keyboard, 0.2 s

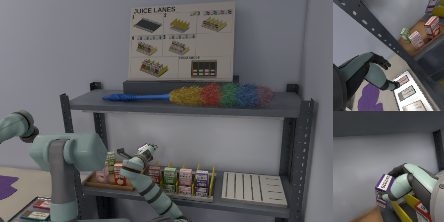R -116 503 1098, -26 33 91, 86 -35 37, 43, tips 12 10 105, 17 65 105, 3 66 105. L -487 460 967, 0 100 0, -12 0 -99, 48, tips 12 -9 104, 17 -70 105, 4 -70 105. Base. Camera 648, -1 29 96, 100 4 0

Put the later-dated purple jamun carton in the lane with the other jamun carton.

R> d30 r4 s12 k3 e8 j2 x14
